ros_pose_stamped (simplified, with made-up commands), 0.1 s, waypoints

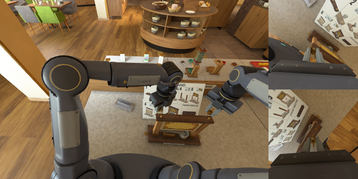R 345 -347 1119, 0 1 -100, -79 -62 0, 19. L 357 -103 1107, 0 0 -100, 52 -86 -1, 18. Base. Camera 51 3 1584, 66 4 -75, 6 -100 0
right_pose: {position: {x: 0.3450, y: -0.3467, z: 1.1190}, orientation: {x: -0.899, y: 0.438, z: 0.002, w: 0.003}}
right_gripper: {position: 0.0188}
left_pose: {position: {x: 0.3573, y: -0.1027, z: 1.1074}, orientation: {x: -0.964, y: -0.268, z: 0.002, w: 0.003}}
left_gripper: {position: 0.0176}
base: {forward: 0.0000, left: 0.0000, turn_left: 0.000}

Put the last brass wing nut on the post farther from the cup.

right_pose: {position: {x: 0.3437, y: -0.3737, z: 1.1190}, orientation: {x: -0.924, y: 0.382, z: 0.000, w: 0.000}}
right_gripper: {position: 0.0002}
left_pose: {position: {x: 0.3441, y: -0.1231, z: 1.1204}, orientation: {x: -0.950, y: -0.314, z: 0.002, w: 0.000}}
left_gripper: {position: 0.0000}
base: {forward: -0.0004, left: -0.0004, turn_left: 0.000}
